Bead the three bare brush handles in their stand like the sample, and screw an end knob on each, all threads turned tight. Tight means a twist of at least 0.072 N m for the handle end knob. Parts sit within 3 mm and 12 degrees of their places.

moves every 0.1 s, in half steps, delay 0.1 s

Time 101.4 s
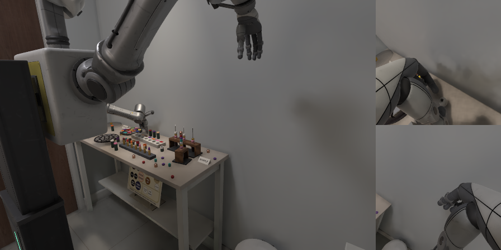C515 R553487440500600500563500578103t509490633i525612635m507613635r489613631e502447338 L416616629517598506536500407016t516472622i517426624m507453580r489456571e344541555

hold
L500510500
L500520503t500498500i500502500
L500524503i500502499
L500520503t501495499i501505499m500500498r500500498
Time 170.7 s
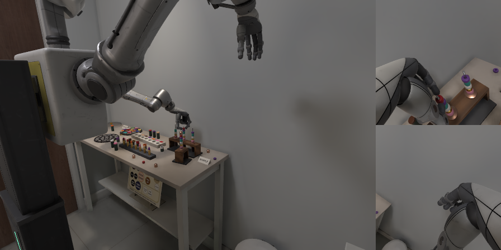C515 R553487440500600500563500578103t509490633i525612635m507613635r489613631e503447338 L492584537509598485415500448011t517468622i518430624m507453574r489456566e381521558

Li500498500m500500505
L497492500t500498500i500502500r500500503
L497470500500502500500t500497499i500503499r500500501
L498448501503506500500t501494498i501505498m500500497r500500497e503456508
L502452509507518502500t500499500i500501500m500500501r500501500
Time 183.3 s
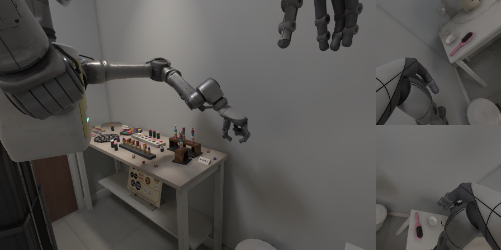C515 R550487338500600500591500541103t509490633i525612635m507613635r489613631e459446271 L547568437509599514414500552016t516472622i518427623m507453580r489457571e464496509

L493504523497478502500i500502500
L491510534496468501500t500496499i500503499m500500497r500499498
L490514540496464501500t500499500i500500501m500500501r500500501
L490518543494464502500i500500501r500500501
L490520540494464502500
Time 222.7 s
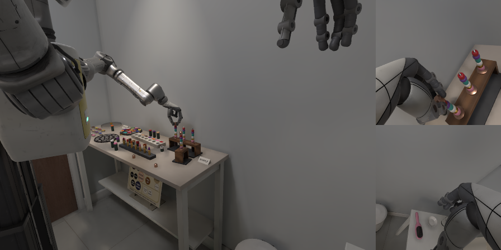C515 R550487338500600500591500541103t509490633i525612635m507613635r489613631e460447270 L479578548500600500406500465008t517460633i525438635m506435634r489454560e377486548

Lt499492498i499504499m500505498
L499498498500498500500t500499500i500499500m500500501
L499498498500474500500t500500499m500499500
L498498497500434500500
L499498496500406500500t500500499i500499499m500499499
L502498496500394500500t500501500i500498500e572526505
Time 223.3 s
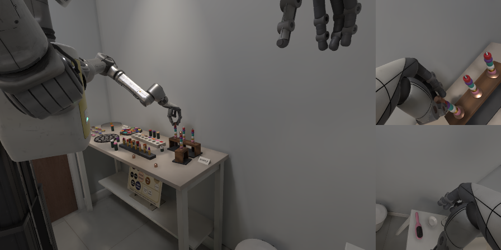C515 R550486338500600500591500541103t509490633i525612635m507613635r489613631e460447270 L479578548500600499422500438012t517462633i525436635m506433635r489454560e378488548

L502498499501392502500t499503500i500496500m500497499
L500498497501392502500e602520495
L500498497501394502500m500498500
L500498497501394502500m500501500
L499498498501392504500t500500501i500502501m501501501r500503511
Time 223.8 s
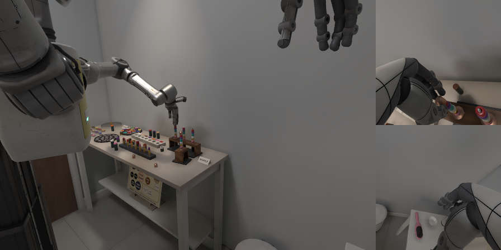C515 R550487338500600500591500541103t509490633i525612635m507613635r489613631e460447270 L479578548502600499508499400018t516465633i525432635m506430634r489454560e399493548

L499498498501392504500t500499501m501503501e585520480
L500498497500418503500i500504500m500503501
L502496499500460503500t500497501m500505501
Lt500497499i500503499m500502499
L497498500t501488496i499507498m500505497r500499498
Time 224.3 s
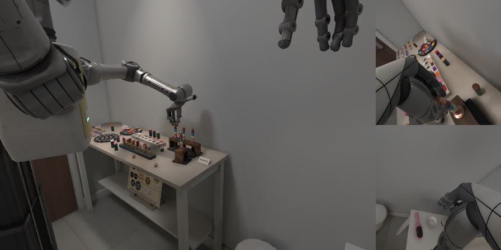C515 R550487338500600500591500541103t509490633i525612635m507613635r489613631e459447270 L480578548500600500569500427013t516464635i525436635m507434636r489457571e415498545

L496500498500524500500t502481493i498510497m499508496r500500497
L497498500502566499500t501484494m499507497r500500497
L497498500502596499500t501483494m500507497r500500497e439482516
L496498498499606498500t501484495r500500497
L496498498499608498500t501485495r500500497
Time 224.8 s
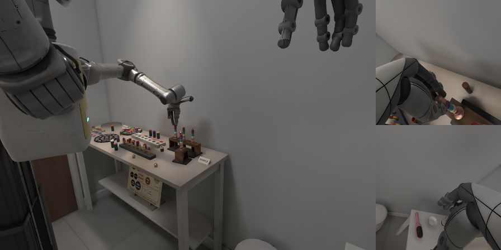C515 R550487338500600500591500541103t509490633i525612635m507613635r489613631e459447270 L480578548500600500525500403009t517461633i525437635m507436634r489456567e408496546

L494498499499608498500t500486495m500505498r500499497e406476512
L496498501499608498500t500488496i499508497r500499497
L497496500500608497500t500489497i499507498m499504499r500499497
L497496500500608497500t500491497i499506498m500503499r500499497e420472498
L496498501499608498500t500491497
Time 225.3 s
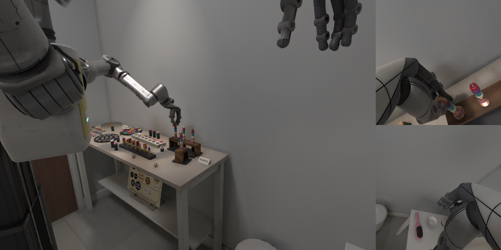C515 R550486338500600500591500541103t509490633i525612635m507613635r489613631e460447270 L479578547499600501433500425010t517462634i525437635m506435635r489455562e385491549

L496498501498584497500t500495499i500503499m500502499r500499500
L497496502498542497500t500499500i501500500m499500500r500501502
L498496501499488498500t500501500i500499500m500499500
L499498498499434498500
L500498497499402498500i499499500m500499500e549524505
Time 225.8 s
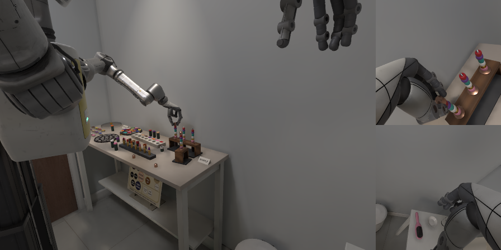C515 R550487338500600500591500541103t509490633i525612635m507613635r489613631e460447270 L479578548500600500412500453013t516464634i526436635m506434635r489455563e377487548

Re500496503 L502498496500394500500t500501500i500499500m500499500
L502498496501392502500t499504500i500495500m500496500
L500498497501392502500i500496500
L499498498501392502500i500496500r500500502e597524492
L499498498501392502500t500502500i500498500r500501505
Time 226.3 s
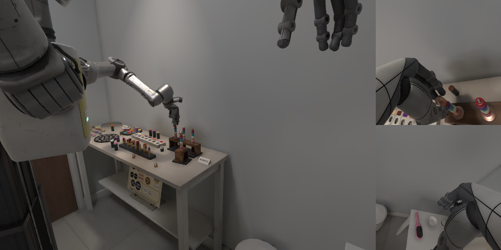C515 R550487338500600500591500541103t509490633i525612635m507613635r489613631e459446271 L479578548502600499489499401020t516467634i526432635m507430635r489456563e394493549

L502496499501392504500t501496500i500504500m500503500r500501508
L502496499501392504500m500504500e587522482
L500498497500418503500i500505500m500504500
L498498497500460503500i500501500m500501500
Lt501488497i499506498m500505498r500500498
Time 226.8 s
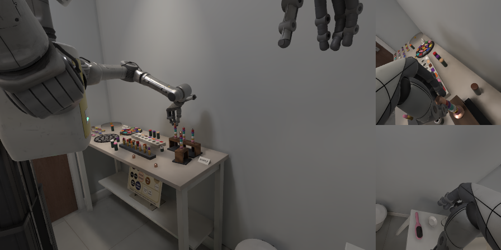C515 R550487338500600500591500541103t509490633i525612635m507613635r489613631e459446271 L480578547501600499567499426013t516464634i526435635m507434635r489457571e414498545

Lt502478492i498511496m499510496r500500497
L497498500500524500500t502477491i498512496m499511495r500500497
L500498500502566499500t502480492r500500497e469484509
L497498500502596499500t501483494m500509496r500500497
L496498498500606500500t500486495i498509497m500508497r500500497
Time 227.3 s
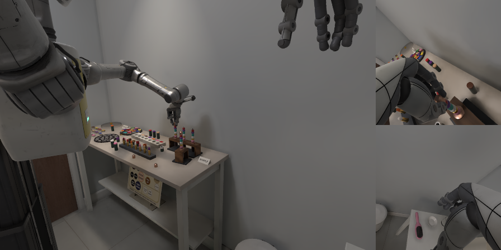C515 R550487338500600500591500541103t509490633i525612635m507613635r489613631e459446271 L480578548500600500543500410007t517460633i526437635m506436634r489457567e412497546

L494498499499608498500t500487495i498508497m501507497r500499497
L494498499499608498500t500489496i499506498m501505498r500499497
L494498499500608497500t500491497i499505498r500499497e406472506
L496498501500608497500t499492498m500504499r500499497
L497498500499608498500t499492498
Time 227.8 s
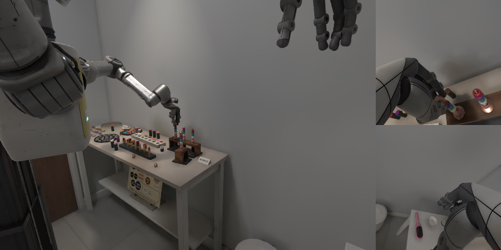C515 R550486338500600500591500541103t509490633i525612635m507613635r489613631e459446270 L479578547499600500449500414009t517461633i526437635m507435634r489455562e390492549

L496498501499608498500t499492498i499504499r500499499
L496496501498584497500t499492497r500498499
L497496502498542497500t499493498i499503499m500503499
Lt499494498
Lt499495499m500503499
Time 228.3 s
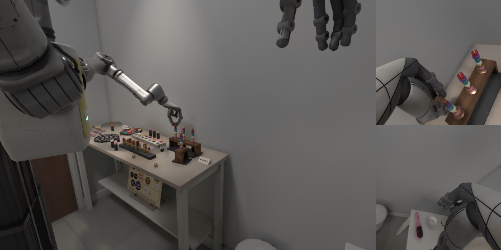C515 R550486339500600500591500541103t509490633i525612635m507613635r489613631e459446271 L479578548500600500406500465009t517462634i525437635m507435635r489453560e377486548

Lt499495499i500503499
Lt499497499i500501499m500501499
L498498497500498500500t500499500i499500500m500501500
L499498498500474500500t500501500i500499500m500499500
L499498498500434500500i500499500e528514504
L500498497500404500500t500501500i500499500m500499500
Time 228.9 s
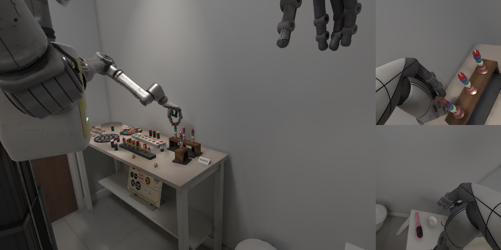C515 R550486338500600500591500541103t509490633i525612635m507613635r489613631e459446271 L479578548500600500409500458012t516463634i525436635m507434635r489453560e377487548

L502498496500394500500i500499500m500499500
L500498497501392502500t499504499i500496500m500495499e585524503
L500498497501392502500m500496500
L502498499502392503500m500498500
L500498497502394503500t500502500i500498500r500502505e602522485
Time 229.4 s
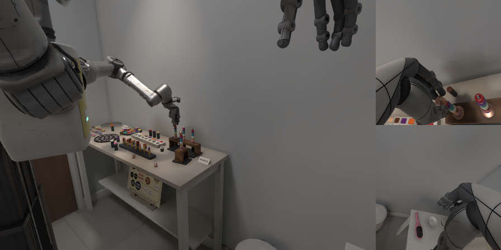C515 R550487338500600500591500541103t509490633i525612635m507613635r489613631e459446271 L479578548501600499479499402020t516467633i526432635m507430635r489453560e394493549

L499498498501394502500t500498501i500503500m500503500r500504511
L500498500500394503500m500505500
L499498498500416503500t500497500i500504500
L499498498500458503500t500499500i500499500m499500500r500500502
Lt501491498i499504499m500503499r500499500
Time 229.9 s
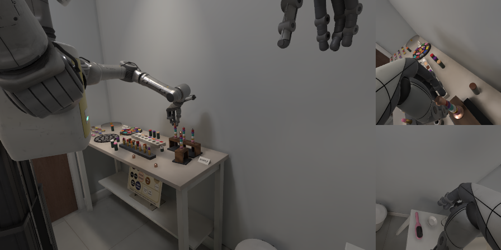C515 R550487338500600500591500541103t509490633i525612635m507613635r489613631e459446271 L480578548501600500565499424016t516466634i526434635m507434635r489457571e414499545

Lt502480493i499509497m499509496r500500497
L498498497501524502500t503470487i498515494m499514493
L499498498500566500500t503472487m499514493r500500497e469482509
L497498500500596500500t502476490i497512496r500500497
L494496499502606499500t502478491r500500497
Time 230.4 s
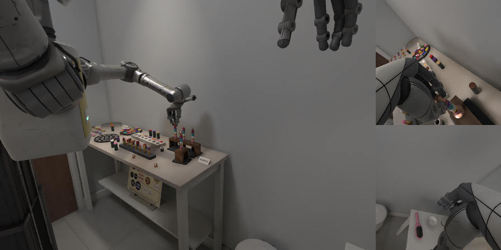C515 R550487338500600500591500541103t509490633i525612635m507613635r489613631e459446270 L480578548500600500552500414007t517459632i526437634m505435634r489457568e412498545

L494496499500608497500t501479491m501513494r500499497
L494498499499608498500t501481492i498511496m501510496r500499497e406478512
L496498501499608498500t500484494i499509497m500509497r500499497
L496498501499608498500t500486495i499508497m500508497r500499497
L496498501499608498500t500488496i499507498m500508497e420470498
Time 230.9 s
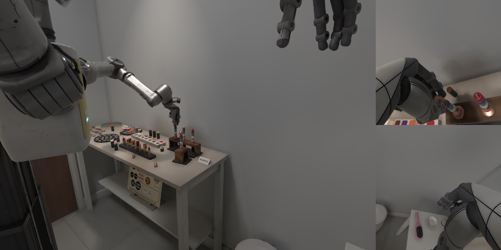C515 R550486338500600500591500541103t509490633i525612635m507613635r489613631e459447271 L479578548499600500458500409008t517459633i525437635m506435635r489456563e390492549

L496498501500608497500t499490497i499506498m500507497r500499498
L496496501499584496500t500494498i499503499m500503498r500499500
L497496502498540497500t500499500i500499500m499500500r500501501
L500496500499486498500t500500499m500499500
L499498498499436498500i500499500r500501501e527514502
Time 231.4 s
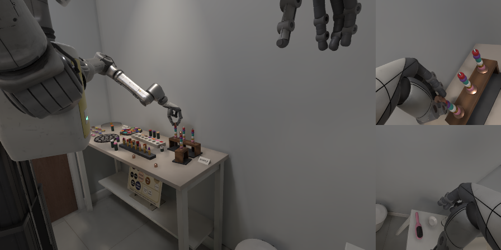C515 R550486338500600500591500541103t509490633i525612635m507613635r489613631e459446271 L479578548500600500407500464010t517461633i526436635m506434635r489454561e377487548

L500498497499404498500t500500499m500499500
L500496497500394500500t500501500i500499500m500499500
L500498497501392502500t499503500i500496500m500496500
L500500497501392502500e600526496
L500498500501392502500i500498500m500498500
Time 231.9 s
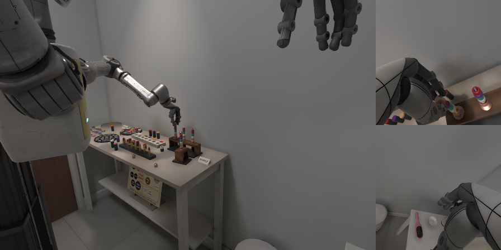C515 R550487338500600500591500541103t509490633i525612635m507613635r489613631e459447271 L479578548501600499460499408014t516463633i526434635m506432635r489455562e389492549

L500496500501392502500
L499498498501392504500t500501501i500502500m501503500r500501509e592526482
L500498497501392504500t500499501i500503500m501505500
L500498497500416503500t500499501i500504500
L499496498500460503500t500498501m500504500
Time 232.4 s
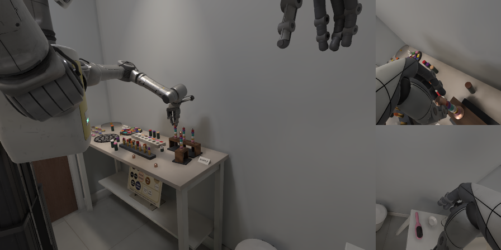C515 R550487338500600500591500541103t509490633i525612635m507613635r489613631e459448271 L480578548501600500554499416017t516466634i526433635m507432635r489457569e411498546

L496498498501490502500t500498500i499501500
Lt501485495i498506498m499508497r500500498
L497498500500524500500t503474490i498511496m499512494r500500497e494494502
L498498501500566500500t502477491r500500497
L497498500500594500500t501481493r500500497e439480516
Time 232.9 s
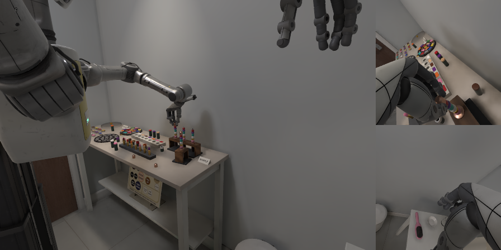C515 R550486338500600500591500541103t509490633i525612635m507613635r489613631e459447271 L480578548500600500564500423009t517461633i525437635m506436635r489456569e414499545

L493498498500606500500t501483494m500511495r500500497
L494498499500608500500t500485495i498508498m500510496r500500497e414478516
L496498501500608497500t500487495i498506498m500508496r500499497
L496498501500608497500t500489496i499505498m500507497r500499497
L494500499499608498500t499491497i499504498m500506497r500499497e413470501
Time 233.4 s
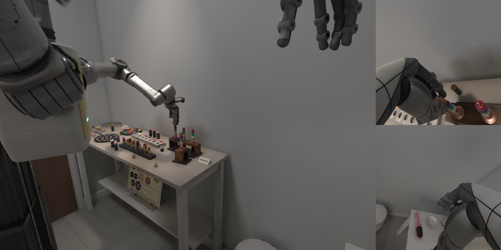C515 R550486338500600500591500541103t509490633i525612635m507613635r489613631e459446271 L480578548499600500477500403008t517461633i525438635m506436635r489456565e395493549

L496498498499608498500t499492498r500499497
L496498501498608497500t499491497i499504499m500507497
L496496501499584496500t499489497i499505499r500499499
L497494502499542496500t499489496r500499499
Lt499489496
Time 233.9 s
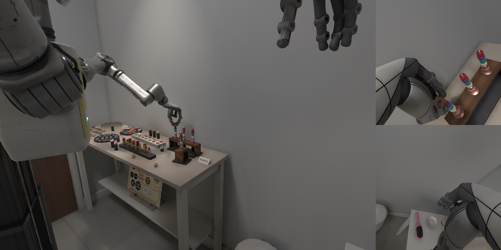C515 R550486338500600500591500541103t509490633i525612635m507613635r489613631e459446271 L479578547499600500408500460009t517462633i525437635m506436635r489454561e377487548

Lt499491497
Lt499492497i499504498m500506497
Lt499496499i500502499m500503499
L499498498t500499500i500499500m500500501
L499498498500476500500t500501500m500499500
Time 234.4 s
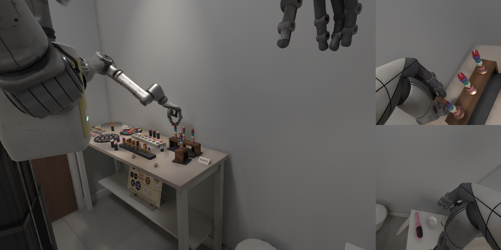C515 R550487338500600500591500541103t509490633i525612635m507613635r489613631e459446271 L479578548500600500406500465010t516462633i526437635m506436635r489454560e376486548

L499500498500434500500
L500498497500404500500i500499500m500499499e552524506
L502498496500394500500t500501500i500498500
L500498497501392502500t500503500i500496500m500496500
L500500497501392502500e602524495
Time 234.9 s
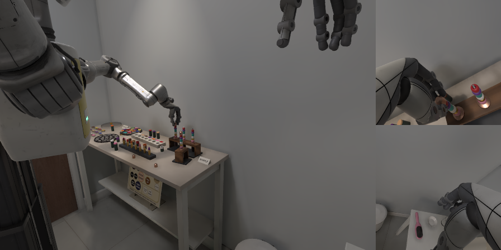C515 R550487338500600500591500541103t509490633i525612635m507613635r489613631e459446271 L479578548501600499451500413014t516464634i526435635m506433635r489454560e385491549

L502498499502392503500
L500498497501392504500t500501500i500498500r500502505
L499498498500392503500t500498501i500502501m501504500r500503511
L499498498500394503500t500497501i500503501m501505500e581522481
L499498498501416504500i500504500m500505500
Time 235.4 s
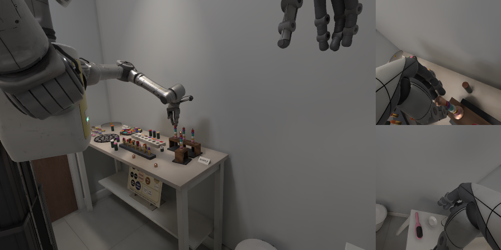C515 R550487338500600500591500541103t509490633i525612635m507613635r489613631e459447271 L480578548502600499546498411018t516466634i526432636m507432635r489456568e407497547

Lt500496499i500503499m500502499
L497498500501490502500t501489497i499506498m500505498r500500498
L497498500t501489497m500505498r500500497
L497498500500524500500t501491497r500500497
L497498500500566500500t500492497r500500497
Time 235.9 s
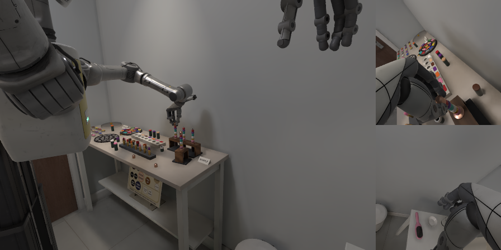C515 R550486338500600500591500541103t509490633i525612635m507613635r489613631e459447271 L480578548500600500567500426010t516462634i525436635m507435635r489457569e415499545

L496498498500596500500t500492498r500500497e439480516
L496498498500606500500t500491498m500505498r500500497
L494498499499606498500t500490497i499505498m500506498r500499497
L494498499499606498500t500490497r500499497e410476511
L496498501500608497500t500492498i500504499m499504499r500499497
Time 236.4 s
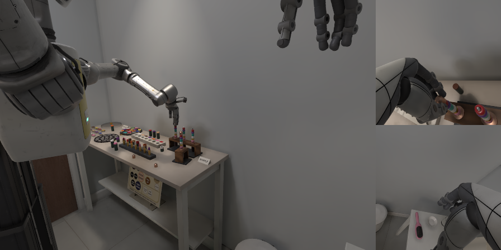C515 R550486338500600500591500541103t509490633i525612635m507613635r489613631e459447270 L480578548499600500486500401010t516462634i525437635m507435635r489456564e399495548

L496498501500608497500t500493498
L494498499499608498500t500494498i500503499r500499498
L496498501498608497500t500495498i499502499m500503498r500498499e440468493
L496498501498584497500t500498499i500501499m500501499r500499500
L498496501498542497500t500499500i500500501m500499500r500501501
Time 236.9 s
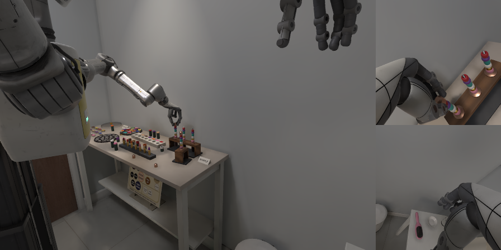C515 R550486338500600500591500541103t509490633i525612635m507613635r489613631e459447270 L479578548499600500411500455011t516463634i526437635m506436635r489454561e379488548

L500496500499488498500t500500501i500499500
L499498498500434500500t500501500i500499500m500499500
L499498498500402500500m500499500
L500498497502394499500t500501499i500498500m500498500e568530506
L500498497500392500500t499504500i500495500m500495500
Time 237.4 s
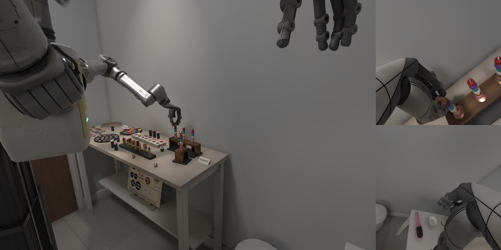C515 R550486338500600500591500541103t509490633i525612635m507613635r489613631e459447271 L479578548500600499436499423014t516464634i526435635m506434635r489455562e381490549

L500498497501392502500t499504500m500496500r500501504e596526497
L500498497501392502500t499504500r500501506
L500498497502394503500r500501506e600522486
L499498498501392504500t501496500i500503500m501503500r500500506
L502498499500392503500i500504500m501505500
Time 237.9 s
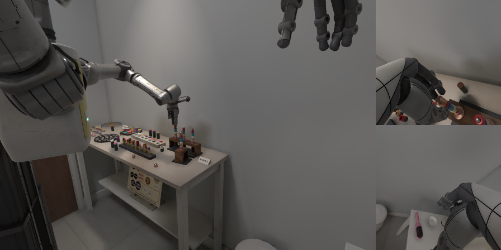C515 R550486338500600500591500541103t509490633i525612635m507613635r489613631e459447271 L479578548501600499528499404023t515469634i526430635m506429635r489457568e403496548

L500498497500418503500m500505500
L499498498500460503500t500499500i499500500m500501500
L497498500501490502500t501491498i499504499m499504498r500500499
Lt502480493i498509497m499509496r500500497e513496497
L497498500500524500500t502475490i498512496m499512495
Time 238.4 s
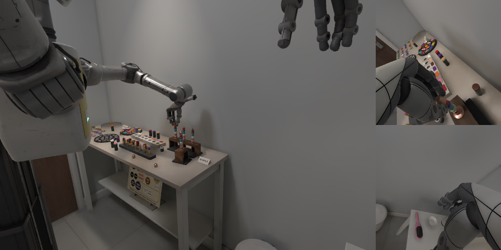C515 R550487338500600500591500541103t509490633i525612635m507613635r489613631e459446270 L480578548500600500568500427011t517462634i525435635m506435635r489456571e415500545

L497498500500564500500t502479491r500500497
L496498498500594500500t501480492i498512496m500511495r500500497
L494498499500606500500t501479492r500500497e427478516
L494498499500608497500t501481492r500499497
L496498498499608498500t501482493i499510496m500509496r500499497
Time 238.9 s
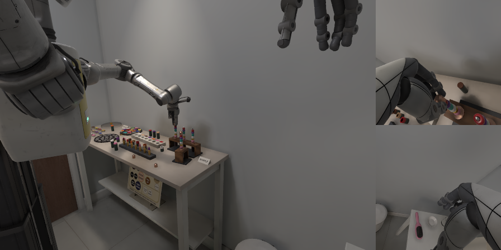C515 R550487338500600500591500541103t509490633i525612635m507613635r489613631e459447270 L480578548499600500506500400007t517460633i525436635m506436634r489456566e404496547

L496498498499608498500t500485494i499509497m500508497r500499497
L496498501499608498500t500487495i499508497m500507497r500499497e413468501
L496498501499608498500t500488496i499507498m500506498
L496496501498608497500t499488496i499506498r500499498
L496496501499584496500t499489496r500499499
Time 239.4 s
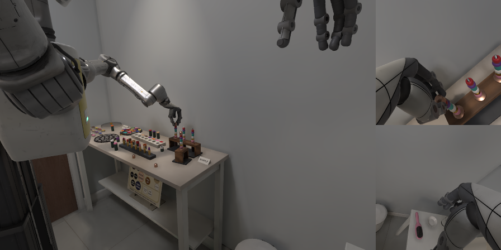C515 R550486338500600500591500541103t509490633i525612635m507613635r489613631e459446270 L479578547498600500420499440008t517460633i526436635m506436635r489454561e382489549

L497494502499542496500t499489496m500505497
L498496501498512497500t499489496
L500496500499502498500t499489496
L499496498t499487496i498507498m500506498
Lt500485494i498508497m500507497
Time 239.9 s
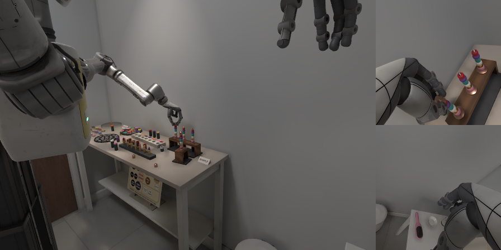C515 R550487338500600500591500541103t509490633i525612635m507613635r489613631e459446271 L479578548500600500406500465008t517461633i526436635m506436634r489454560e376487548

Lt500484494m500508497
Lt500492497i499504498m500504498
L499498498500498500500t500501500i501500500m500500499
L499498498500474500500m500499500
L498500497498434501500t500501500i500499500m500499500e528516504
L498500497500404500500m500499500
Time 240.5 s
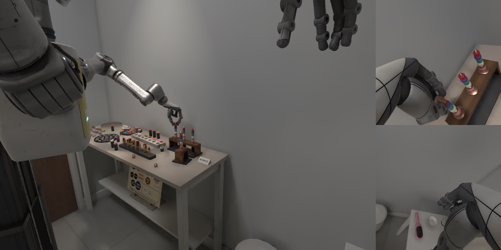C515 R550486338500600500591500541103t509490633i525612635m507613635r489613631e459446271 L479578548500600500409500458011t517462633i526435635m506435634r489454560e377488548

L502496496500394500500t500501500i499498500m500499500
L502498499501392502500t500502500i500496500m500497500e590526502
L500498497501394502500t500503500i500497500
L500498497502394503500t500502500i500499500
L500500497501392504500e599528488
